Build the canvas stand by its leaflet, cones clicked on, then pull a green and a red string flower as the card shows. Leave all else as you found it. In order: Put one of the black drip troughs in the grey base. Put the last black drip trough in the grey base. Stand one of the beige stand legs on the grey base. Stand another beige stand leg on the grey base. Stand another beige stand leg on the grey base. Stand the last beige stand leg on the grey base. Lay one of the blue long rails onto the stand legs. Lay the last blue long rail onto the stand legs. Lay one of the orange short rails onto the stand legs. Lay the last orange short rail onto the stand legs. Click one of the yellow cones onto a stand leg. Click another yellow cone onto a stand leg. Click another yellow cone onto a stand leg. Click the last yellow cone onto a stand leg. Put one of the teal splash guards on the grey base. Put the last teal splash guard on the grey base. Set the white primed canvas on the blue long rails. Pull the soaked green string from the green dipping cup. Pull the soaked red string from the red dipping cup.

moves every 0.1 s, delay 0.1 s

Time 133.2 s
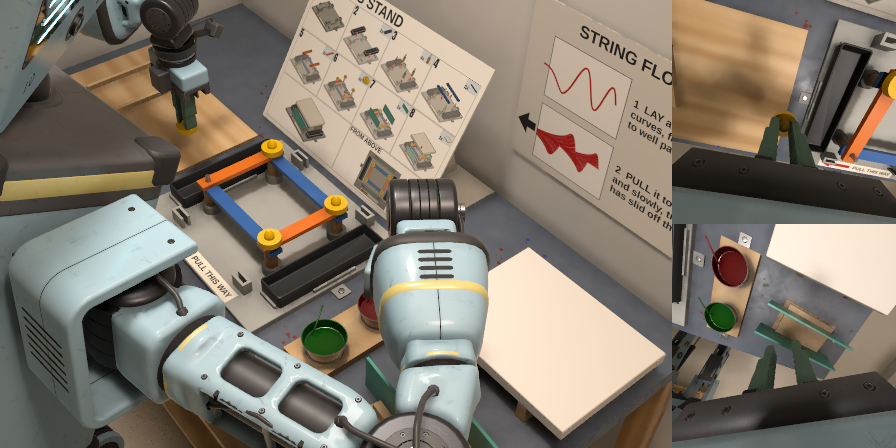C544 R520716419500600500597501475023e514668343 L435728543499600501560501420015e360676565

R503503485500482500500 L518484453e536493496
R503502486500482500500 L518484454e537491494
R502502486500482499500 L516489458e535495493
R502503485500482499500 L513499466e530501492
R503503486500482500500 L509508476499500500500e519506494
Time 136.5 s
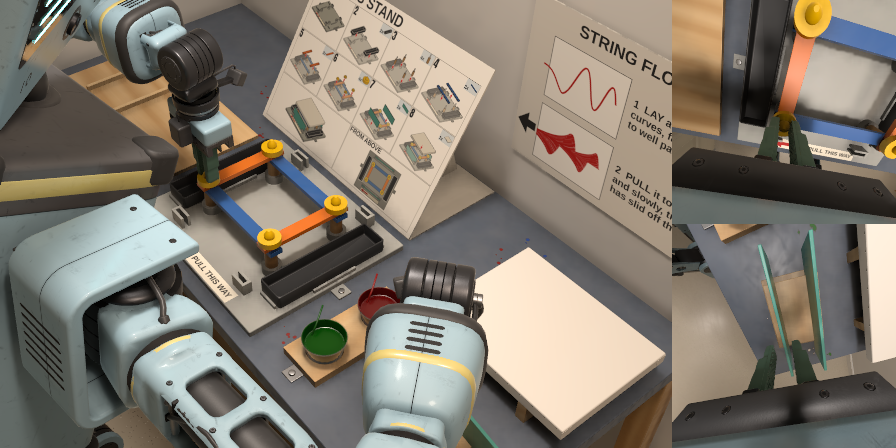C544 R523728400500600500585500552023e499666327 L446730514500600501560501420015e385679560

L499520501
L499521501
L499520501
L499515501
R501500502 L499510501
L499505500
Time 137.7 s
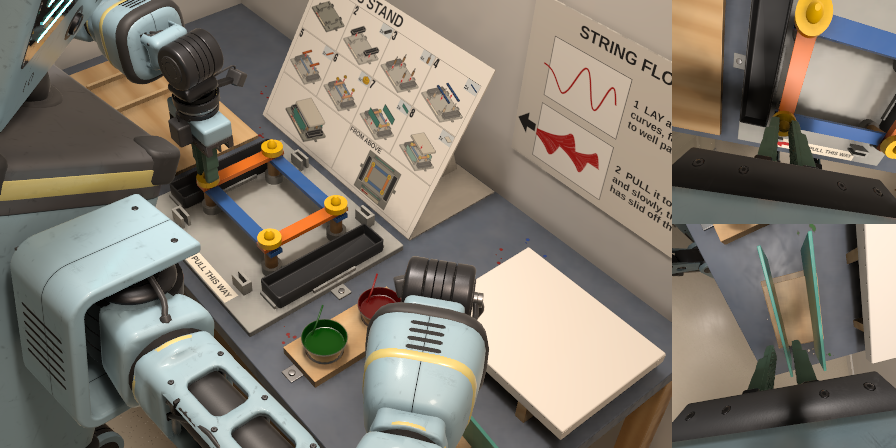C544 R523728400500600500585500552023e499666327 L446730514500600501560501420015e385680560

R498519502 L500489501
R498520501500500501500 L499477503500500500522
R499519500 L492471513e488481506
R500514499500500500477 L485472525
R500508500 L480479535
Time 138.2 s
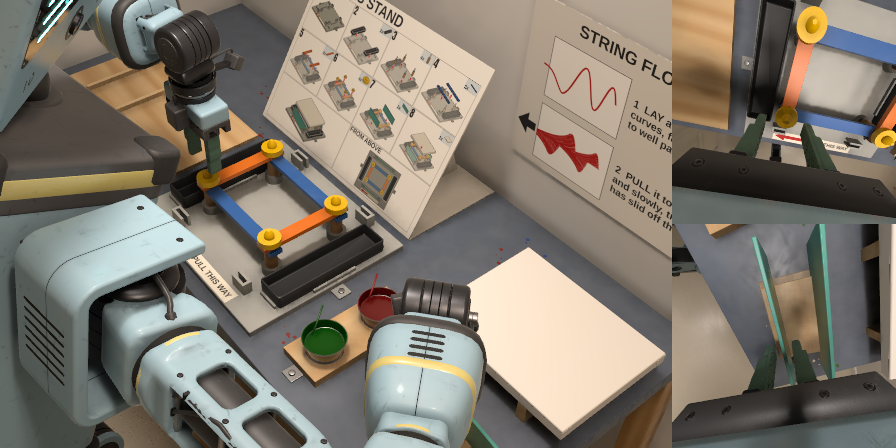C544 R522737401498600500585501552023e501666329 L445722517500600501560501420050e383675562

R499500500 L477487539
R500488501 L476490541
R500475502 L476491542
R498464510 L476491542
R495461521 L475491542e462493500
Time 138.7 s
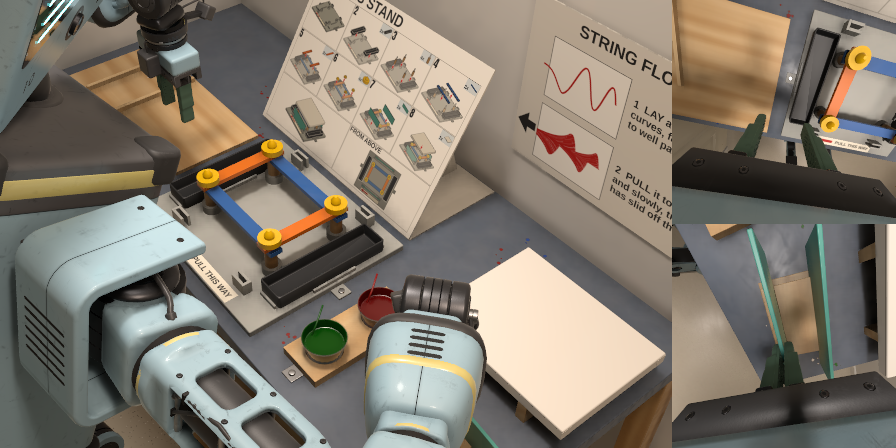C544 R522734401499600500585501552004e500666328 L433714538500600500560500420050e361671565

R493471534500499500500 L476491542
R492484545 L476491542
R491492550500499501500 L476491542
R490495551500499501500e534505547 L477492541
R490496551500499500500e530502550 L478499537
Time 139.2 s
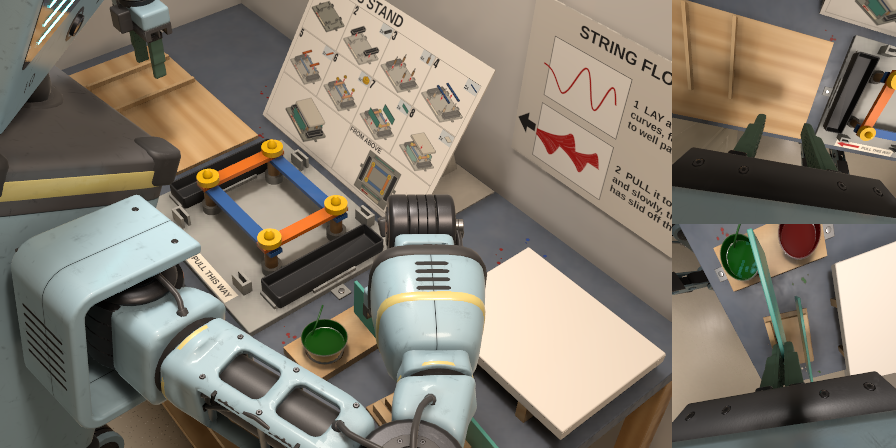C544 R519720421499600500584501553004e514669344 L419709561500600500560500420050e343668564

R490496551e526502552 L481507532
R490497551500499500500e522503552 L489515520
R490496550501498500500e516502554 L496516507
R490495549e512500551 L499509501
R490496549501499500500
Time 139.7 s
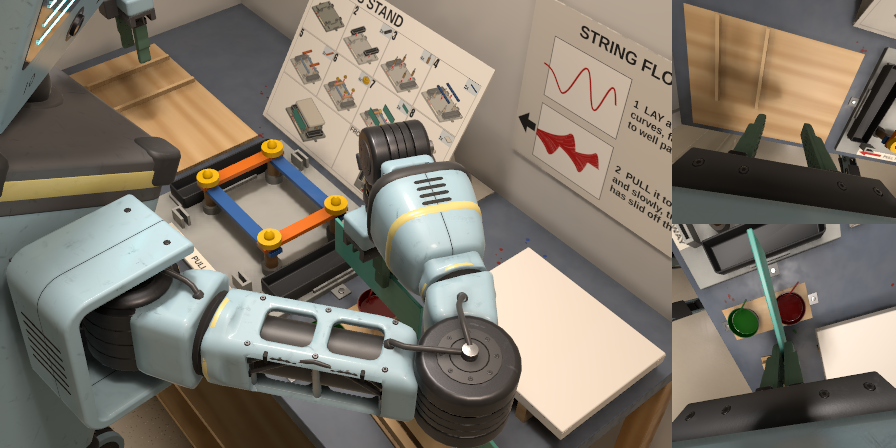C544 R513718449499600499583501555004e528670373 L411713575500600500560500420050e336670563

R490496550500499500500 L500501500
R491495551500499500500
R490496550
R490496549501499500500
R490496550501498500500e490495548
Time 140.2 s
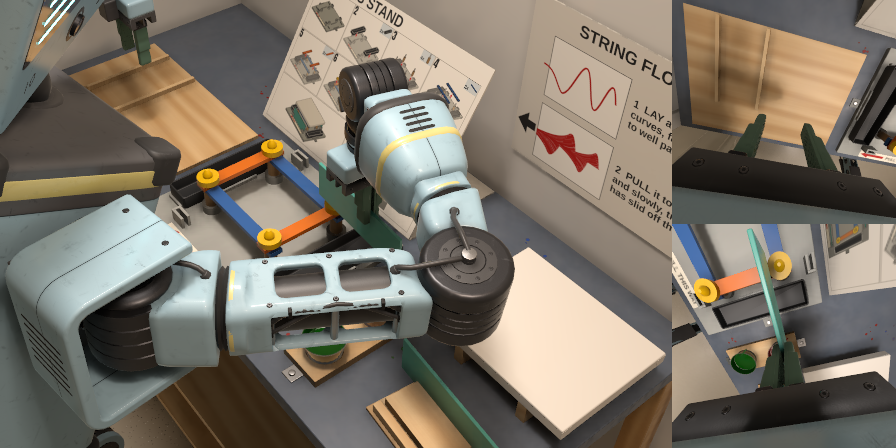C544 R507716477499600499582502557004e529670403 L411713575500600500560500420050e336670563

R491496550e487494547
R490496550501499500500e484494546
R490498548
R492504544501499499500
R494512537500498499500
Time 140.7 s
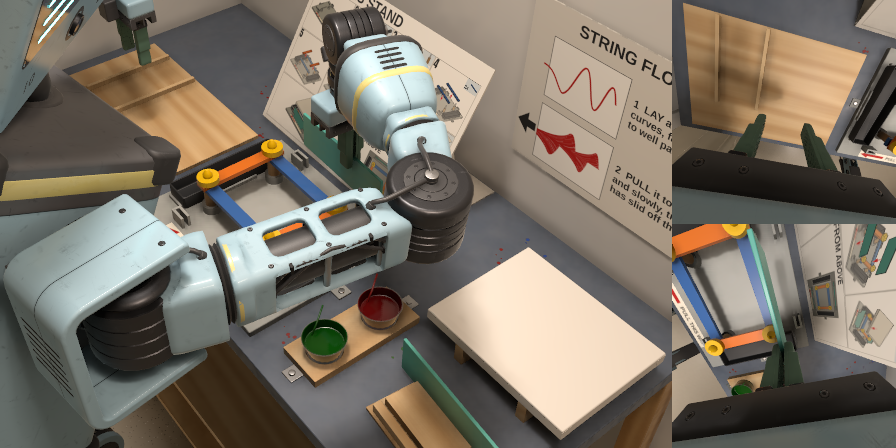C544 R501714507499600500581501559004e519668434 L411713575500600500560500420050e336670563

R496518527
R497521518
R498523510
R499524506
R500522503
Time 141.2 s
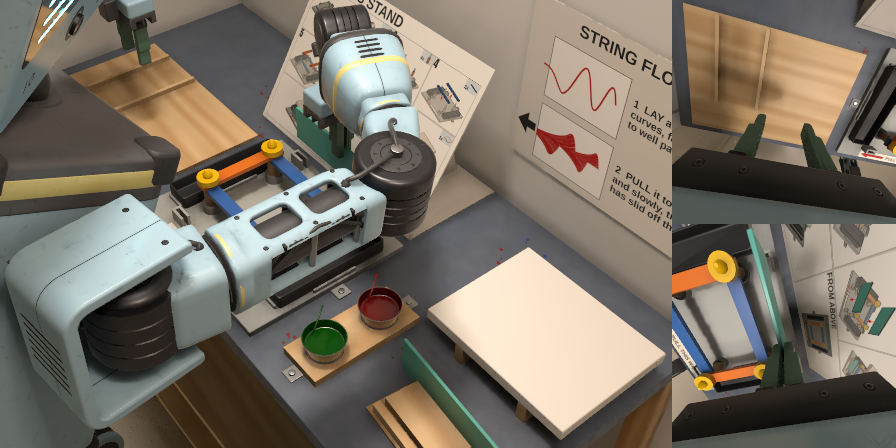C544 R499723518499600499580501560004e514672442 L411713575500600500560500420050e336670563

R500519501
R500510500
hold
hold
R499500501503500497500
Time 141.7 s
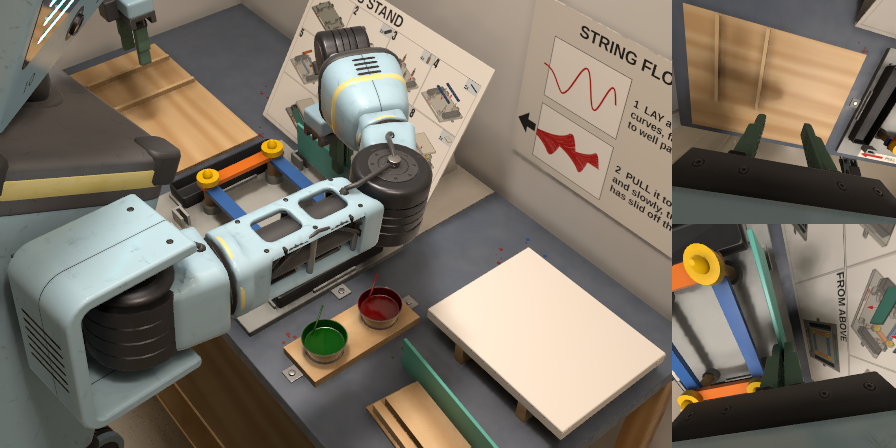C544 R499731519499600500580501560004e513676443 L411713575500600500560500420050e336670563

R499501502506500494500
R499503501505500495500
R500505500e501499499
hold
R500503500
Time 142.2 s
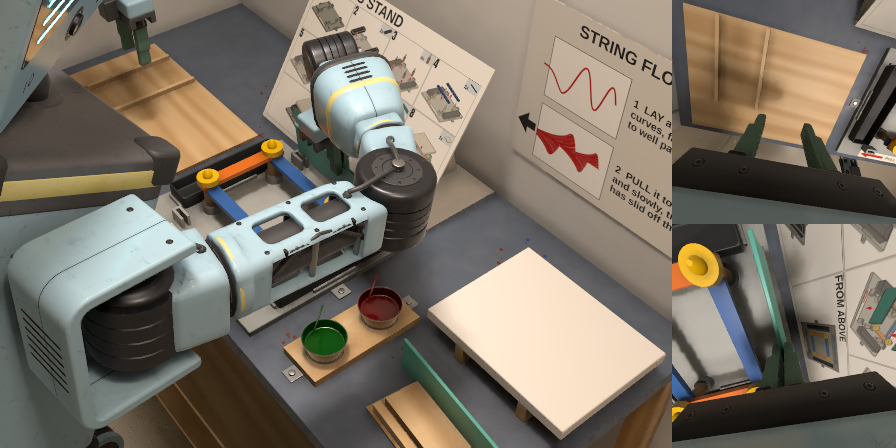C544 R498732519506600506580492560004e514676441 L411713575500600500560500420050e336670563

hold
hold
R499502500
R498501499500499501500
R497501499
R498501499
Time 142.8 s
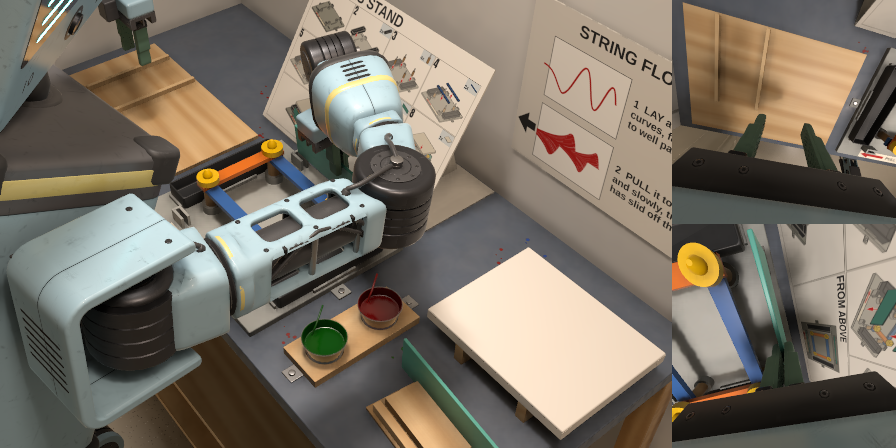C544 R498732519506600505579492560004e514676441 L411713575500600500560500420050e336670563

R498502499
R498502499
R499504499
R500506500499500503500
R502510502497500505500
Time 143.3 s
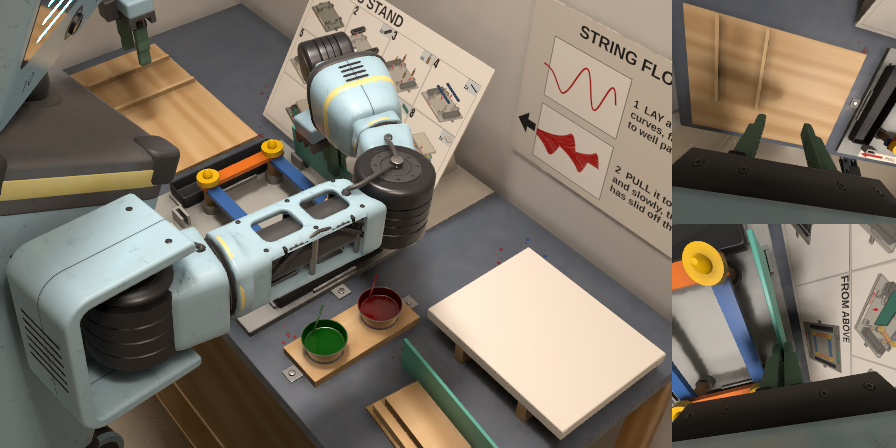C544 R497732519506600505579492561004e514676442 L411713575500600500560500420050e336670563

R503514502497500507500
R503515501499501506500
R502514500
R502514500501500502500
hold
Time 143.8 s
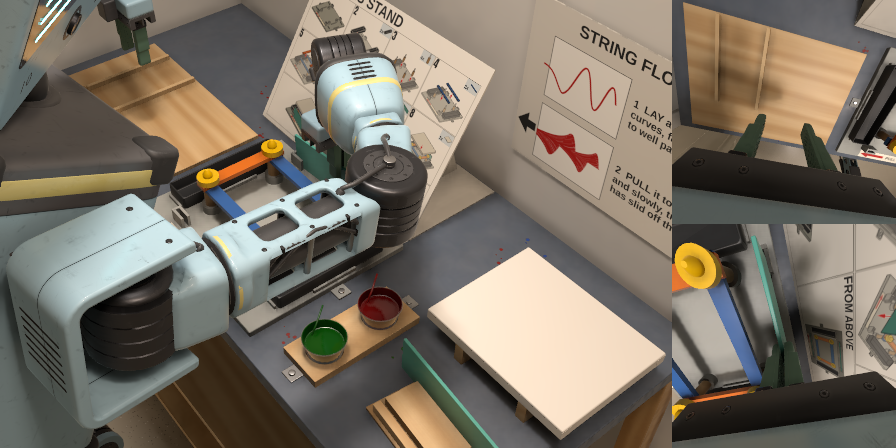C544 R498734520500600500579500561004e512678443 L411713575500600500560500420050e336670563

hold
hold
R501505499
R501495500
R501485500
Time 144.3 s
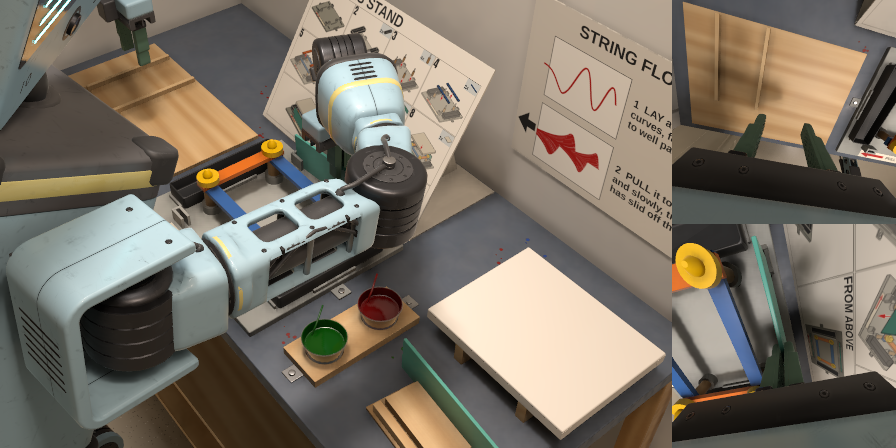C544 R498734520499600500579500561004e512678443 L411713575500600500560500420050e336670563

R500477500
R499479500502500498500
R499485500503500496500e504487496
R501494499503500496500e504492496
R501502499502500497500
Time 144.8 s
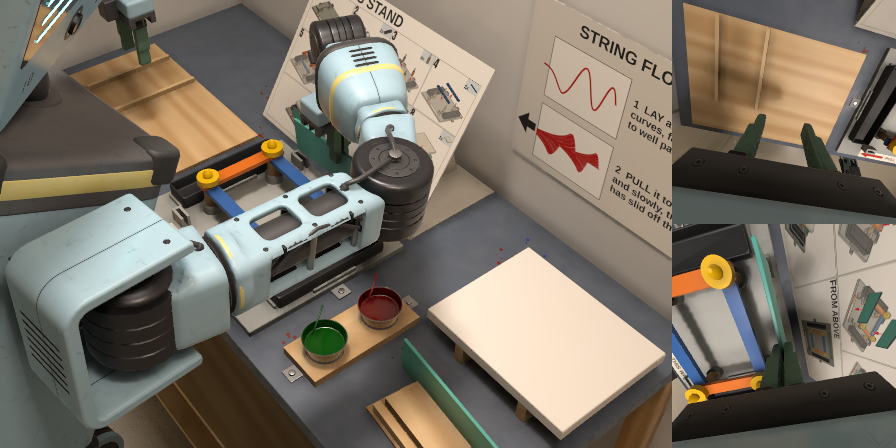C544 R498725520502600504579496561004e514672442 L411713575500600500560500420050e336670563

R500509500501500498500
R500512500
R500513500
R500513500
R500514499
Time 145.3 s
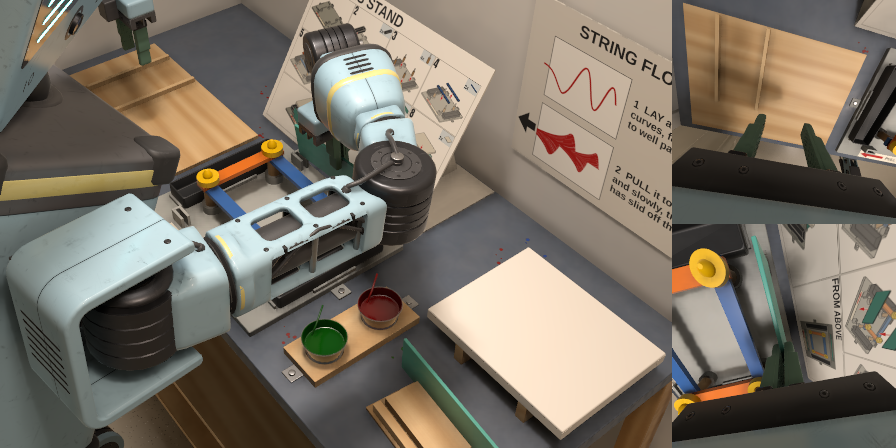C544 R498730520504600506579493561004e514675441 L411713575500600500560500420050e336670563

R500515499
R500511499
hold
hold
R501503500499499500500
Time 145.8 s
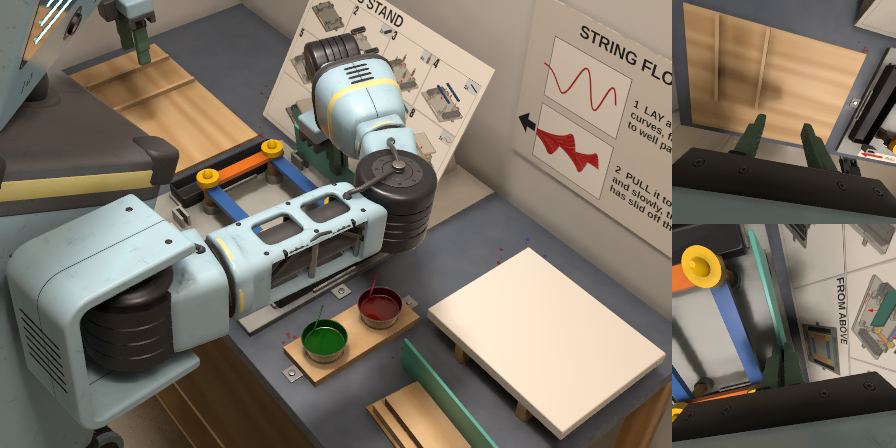C544 R498732520504600507579492560004e514677440 L411713575500600500560500420050e336670563

R500499500500499501500
R500498499
R499498499501500499500
R499500500
R500502500
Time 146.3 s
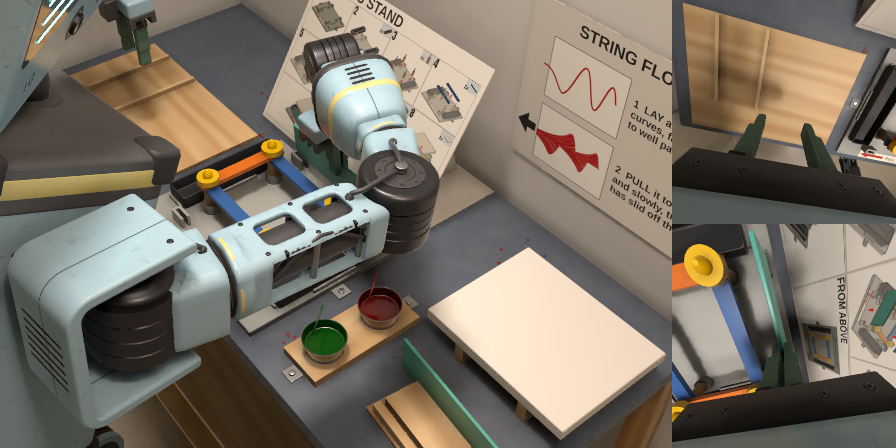C544 R498732519504600508579492561004e515677440 L411713575500600500560500420050e336670563

R500502500
R499501499
R498501499
R498501498
hold
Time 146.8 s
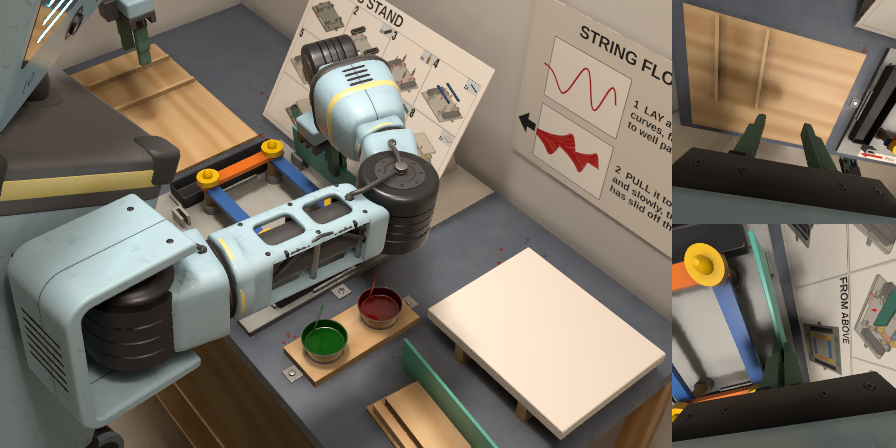C544 R497733519504600508579492561004e515677440 L411713575500600500560500420050e336670563

R499501499500500501500
R499502499499500502500
R499504500498500502500
R501508501496500504500
R502511502496500506500
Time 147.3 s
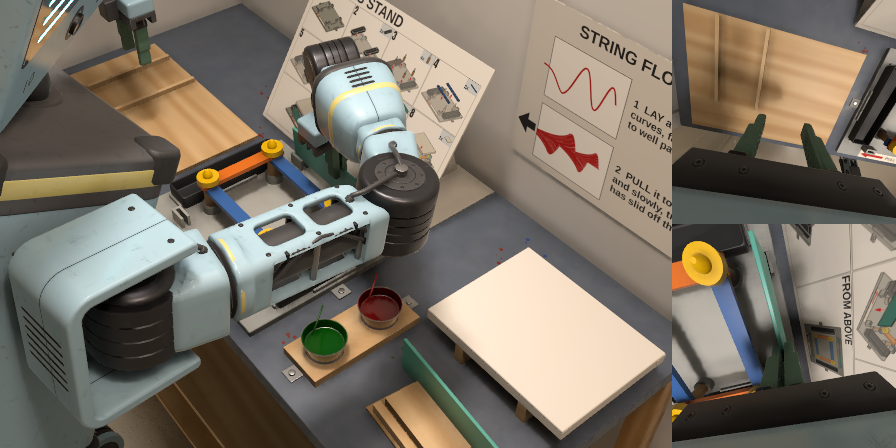C544 R498734519501600506579496561004e514678440 L411713575500600500560500420050e336670563

R502510502497500504500
R501508501499500502500
R500504500
R500502500500500500500
R500501500
hold
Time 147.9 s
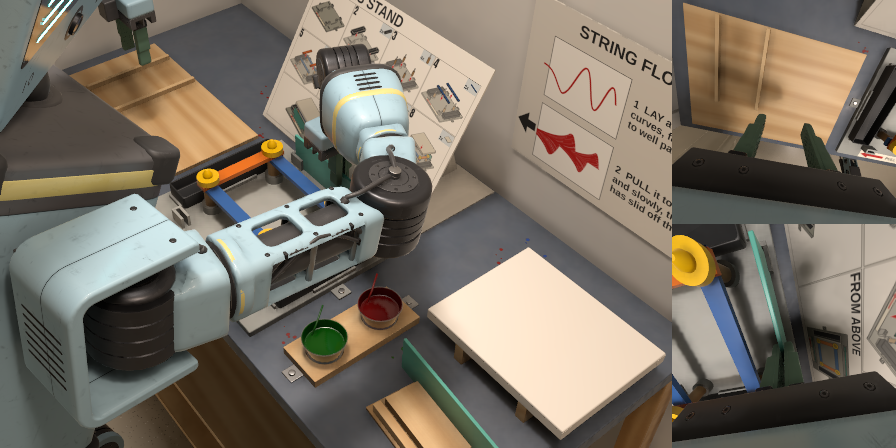C544 R498738520497600503579501561004e513680442 L411713575500600500560500420050e336670563

R500501500500500500513
hold
hold
hold
R500498500
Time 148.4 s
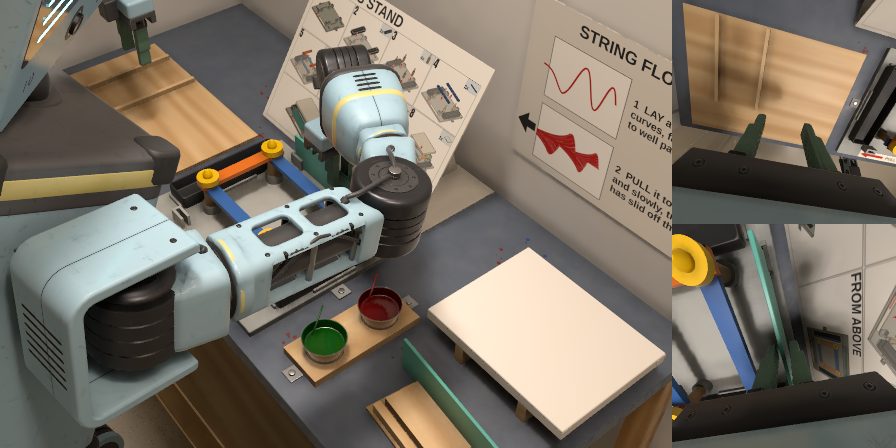C544 R498738520497600503579501561017e513680442 L411713575500600500560500420050e336670563

R500487500
R501475498500500500506e504484498
R504468488
R508467476500501500500
R512478464
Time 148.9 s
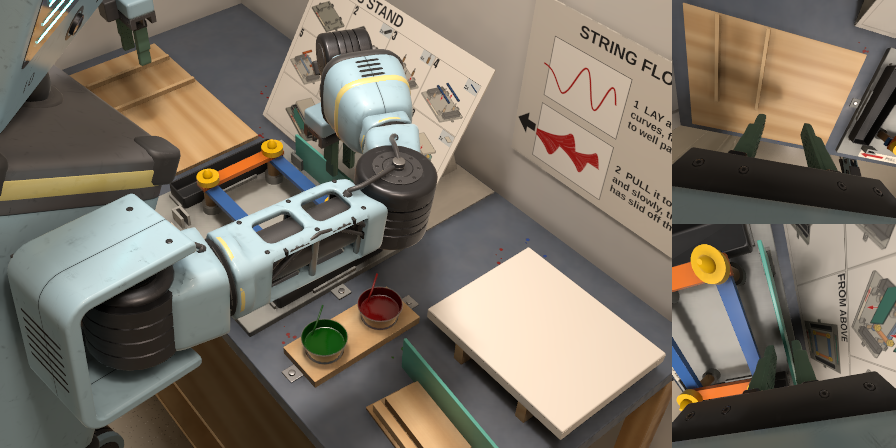C544 R499727516497600503579500561023e517673437 L411713575500600500560500420050e336670563

R515492456499501500500
R516498452499501500500
R516499451499502500500e518498453
R516499451e515496452
R516499451499501500500
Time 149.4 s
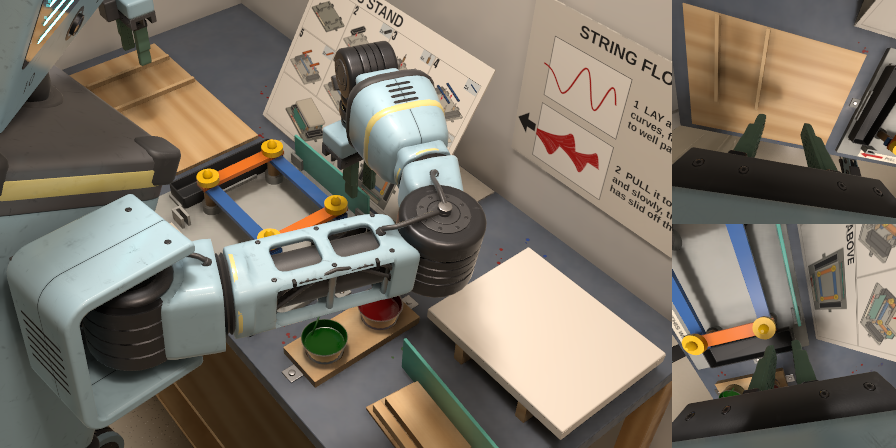C544 R507723494498600502581500559023e526673417 L411713575500600500560500420050e336670563

R516499452499501500500
R516499452499501500500
R516498451499501500500
R516498451499502500500
R516499452e495495450
